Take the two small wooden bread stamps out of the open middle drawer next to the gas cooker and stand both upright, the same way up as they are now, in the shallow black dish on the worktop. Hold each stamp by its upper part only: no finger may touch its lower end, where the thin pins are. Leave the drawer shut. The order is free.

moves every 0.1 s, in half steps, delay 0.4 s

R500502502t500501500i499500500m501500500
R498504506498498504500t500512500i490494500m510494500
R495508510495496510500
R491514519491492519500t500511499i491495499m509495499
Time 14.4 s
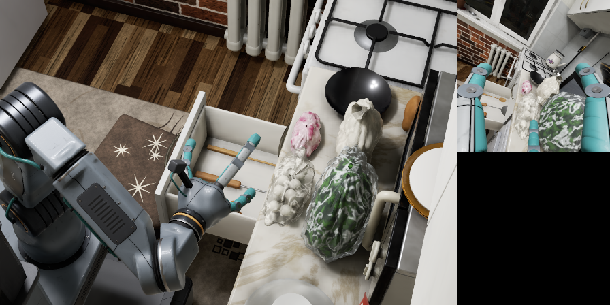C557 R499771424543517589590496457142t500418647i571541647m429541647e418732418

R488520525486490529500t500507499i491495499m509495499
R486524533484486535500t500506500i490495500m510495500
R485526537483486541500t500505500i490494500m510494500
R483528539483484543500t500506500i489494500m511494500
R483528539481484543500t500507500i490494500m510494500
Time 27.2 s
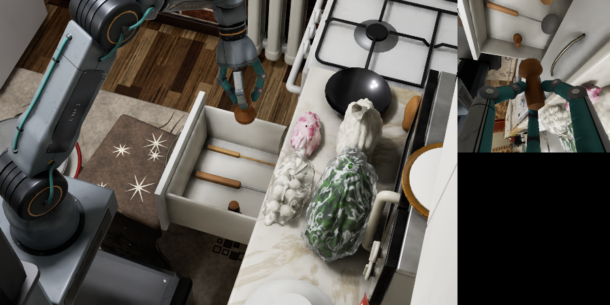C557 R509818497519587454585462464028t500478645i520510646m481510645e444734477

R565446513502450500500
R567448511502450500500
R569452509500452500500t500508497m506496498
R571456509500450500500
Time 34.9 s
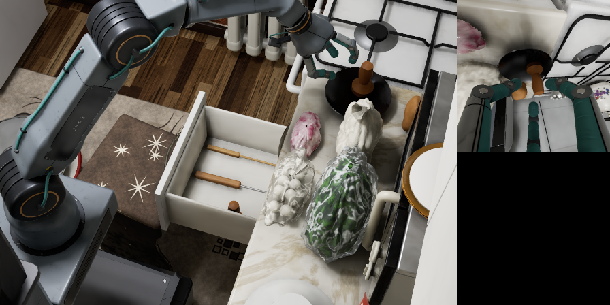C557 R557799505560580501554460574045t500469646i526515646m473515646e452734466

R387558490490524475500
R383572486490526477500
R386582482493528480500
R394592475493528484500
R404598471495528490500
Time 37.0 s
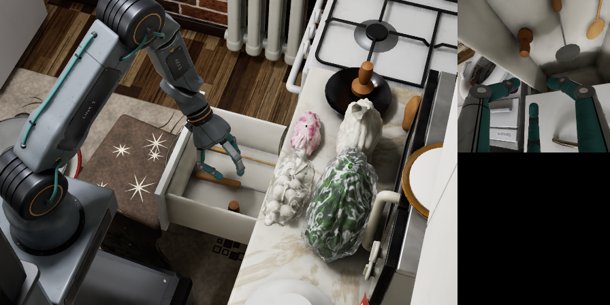C557 R498876480541581458590470530051t500466646i529517646m471517646e456753491

hold
hold
hold
hold
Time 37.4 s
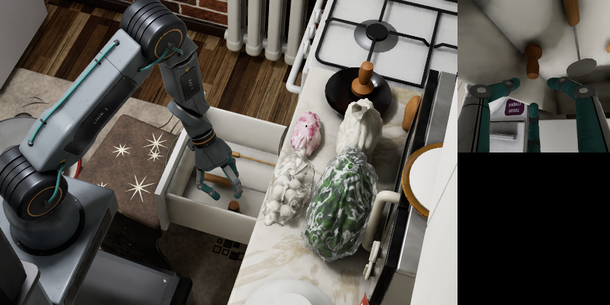C557 R497890476537583459592473527051t500466646i529517646m471517646e462762492

hold
R502502500
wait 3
R504518494
R505536490
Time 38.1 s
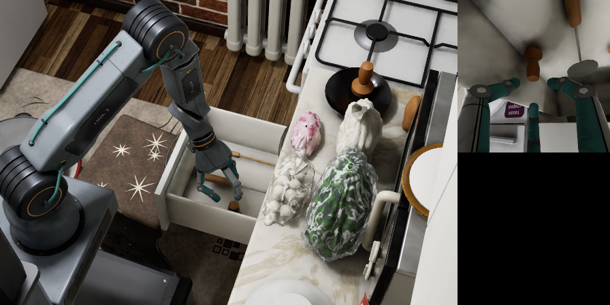C557 R498890476537584459592473527051t500466646i529517646m471517646e463762492

R509558485
R511568483502500500500
R511566483
R509554485
R503534492
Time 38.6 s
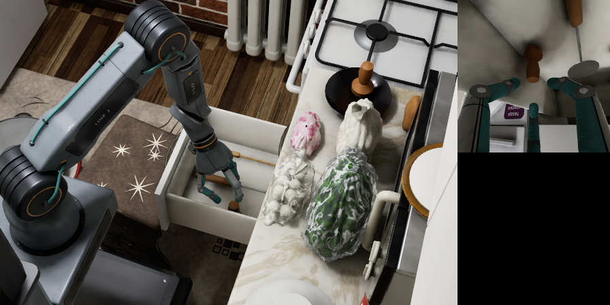C557 R498893476537584459592473527051t500466646i529517646m471517646e465766492

hold
hold
Rt500506500i495497500m504497500
Rt500512500i490494500m510494500
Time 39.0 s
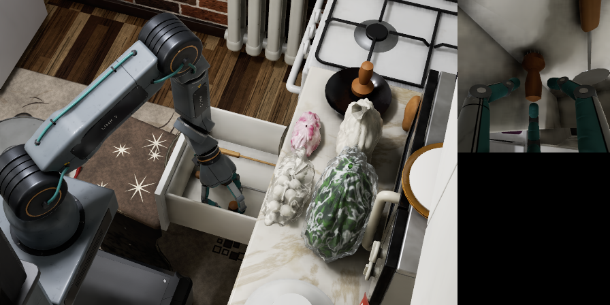C557 R500903473536584459592473527051t500466646i529517646m471517646e470774492

hold
Rt500512500i490494500m510494500
Rt500502499i498498499m502499499
Rt500504498i494496497m505497497
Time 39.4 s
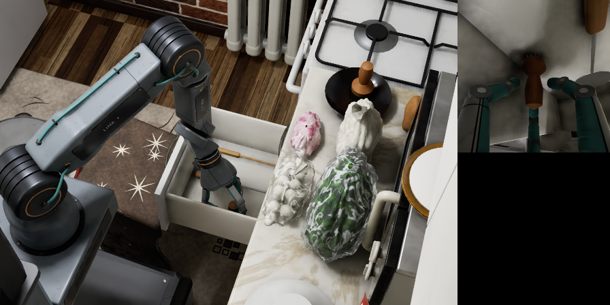C557 R500904473537584460592473527047t500469646i527516646m473516646e470775493

Rt500507496i490494494m509495495
Ri490494495
Rt500508497
Ri491494496
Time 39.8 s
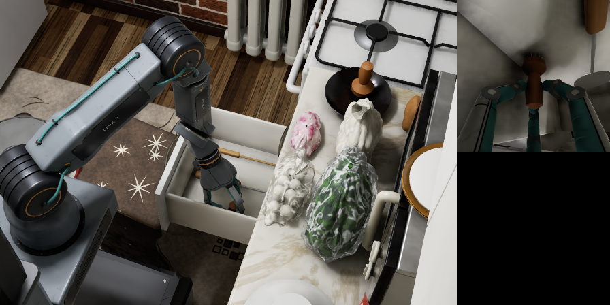C557 R500904473537584460592473527031t500477647i521512647m480512647e470775492

Ri491493496
Rm508496497
Rt500508497
Ri490493495
hold
R500492500
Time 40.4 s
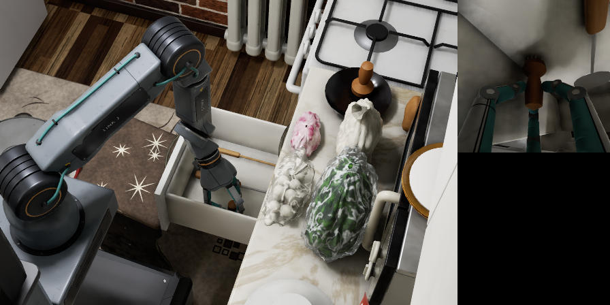C557 R500904473537584460592473527028t500478646i520512646m482510645e470775492

R500474500
R502446502500498500500
R505418508500496502500
R509394513502494502500
R512378521502490502500
R516372527502488502500
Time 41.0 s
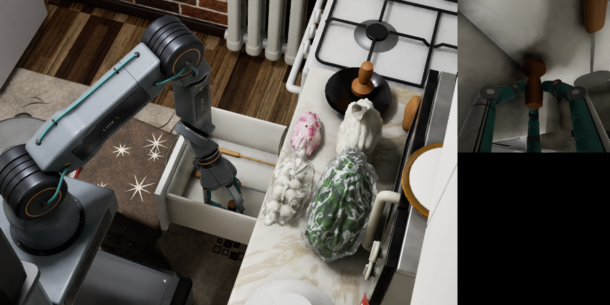C557 R500901473537584460592473527028t500478646i520512646m482510645e469771492

R518370531502486502500
R520370535502484502500
R523370537502484502500t500509496i490492495
R525370538500482502500
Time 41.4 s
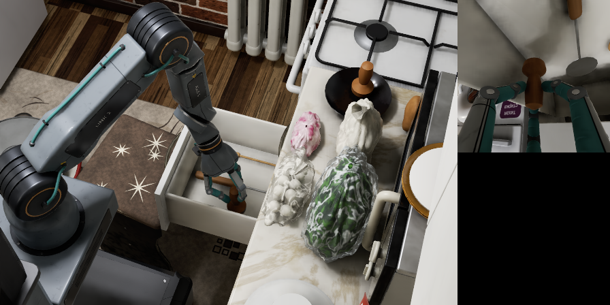C557 R502884475537585462591473530028t500478646i520512646m482510645e461754486

R527372538500482502500
R529374540500482502500
R531374542502482502500
R533376544502480502500
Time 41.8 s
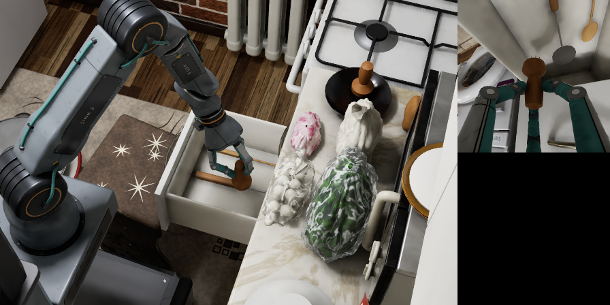C557 R505862481540586467589474538028t500478646i520512646m482511645e450738478

R535376546502480504500
R541378545500478504500
R545380545500478502500
R551382543500478502500
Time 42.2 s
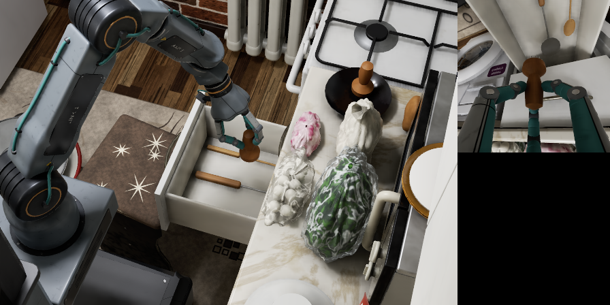C557 R510840488542586472584474547028t500478646i520512646m482511645e441729471

R559384540500478502500
R572390531500476504500
R586400522502474504500
R601416507502474504500
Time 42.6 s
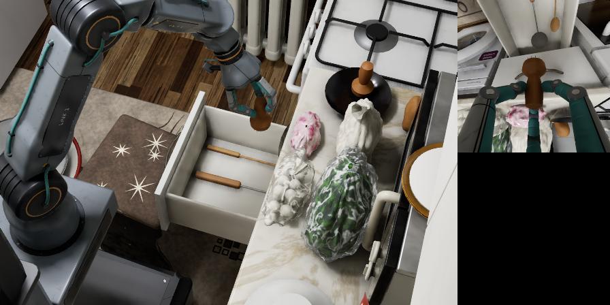C557 R517819496543587478579476557028t500478646i520512646m482511645e437726467

R614432494502476502500
R625454481500478502500
R630472473500480502500i490491495m507495497
R628496469500482502500
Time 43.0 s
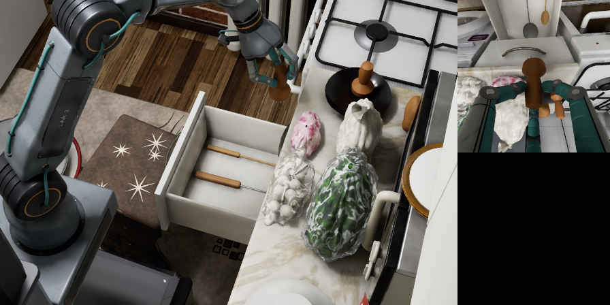C557 R530801502544589484571477567028t500478646i520512646m482511645e442728467

R620516468500484502500
R596534473500488500500
R565542481
R533538490502496498500
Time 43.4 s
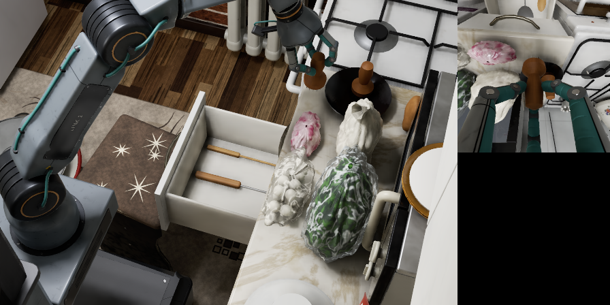C557 R551793499543590490562478575028t500478646i520511646m482511645e457738467

R512524497
hold
hold
hold
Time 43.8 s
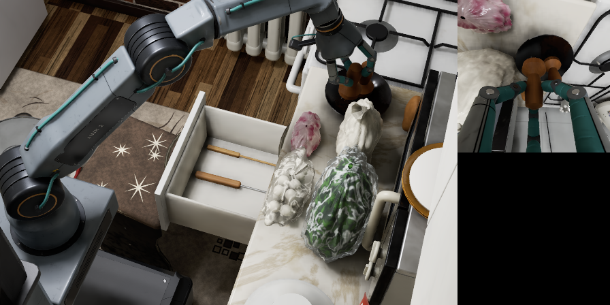C557 R566798495543590493558479579028t500478646i520511646m482510645e468748467

hold
hold
R496502498
Rm506495498
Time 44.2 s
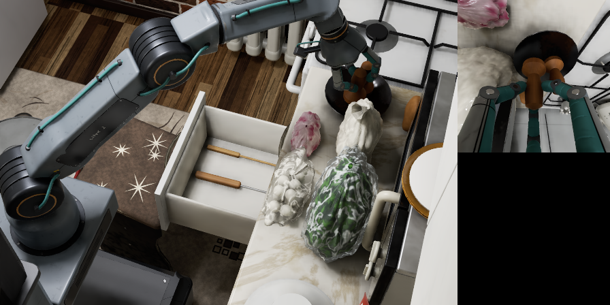C557 R567800495543590494557478579028t500478646i520511646m482510645e468748467

hold
R496500500
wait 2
R498504500
R498508500498500496500
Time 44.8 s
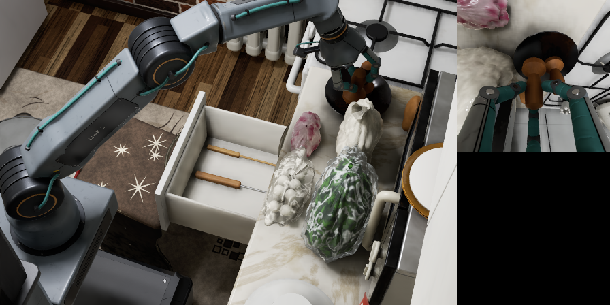C557 R567800495543590494557478579028t500478646i520511646m482510646e468748466

R498514500498500494500
R498514500
R498516500500500496500
R498516500
